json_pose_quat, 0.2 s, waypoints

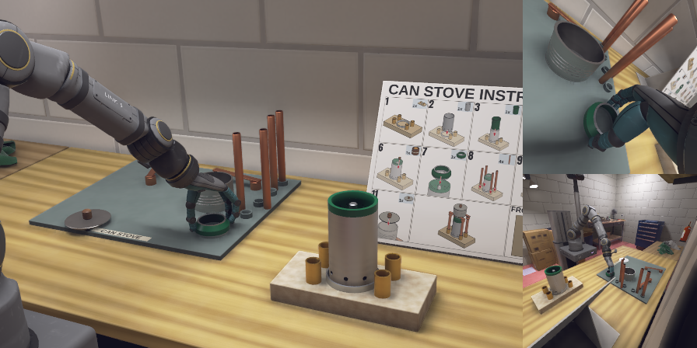R 567 -52 32, 1 0 -100, 81 -59 1, 62, tips 13 1 104, 18 76 105, 3 75 105. Base. Camera -420 -670 573, 83 43 -36, 44 -90 -5
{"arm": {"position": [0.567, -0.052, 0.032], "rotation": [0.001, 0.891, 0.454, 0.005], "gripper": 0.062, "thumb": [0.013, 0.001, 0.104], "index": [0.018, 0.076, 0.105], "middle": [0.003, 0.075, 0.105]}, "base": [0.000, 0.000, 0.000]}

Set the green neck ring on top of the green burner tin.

{"arm": {"position": [0.567, -0.052, 0.031], "rotation": [0.002, 0.891, 0.454, -0.001], "gripper": 0.048, "thumb": [0.013, 0.008, 0.105], "index": [0.018, 0.073, 0.105], "middle": [0.003, 0.073, 0.105]}}
